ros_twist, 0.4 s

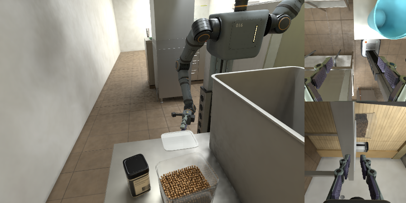R 305 -378 3, 89 -46 1, 0 0 100, 26. L 402 338 444, 0 0 -100, 0 -100 0, 106. Camera 971 -574 540, -89 5 -46, 10 99 -7

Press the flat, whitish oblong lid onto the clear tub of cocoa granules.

right_twist: {linear: {x: 0.026, y: -0.014, z: 0.001}, angular: {x: 0.00, y: 0.00, z: 0.00}}
right_gripper: {position: 0.026}
left_twist: {linear: {x: 0.000, y: 0.000, z: 0.000}, angular: {x: 0.00, y: 0.00, z: 0.00}}
left_gripper: {position: 0.106}
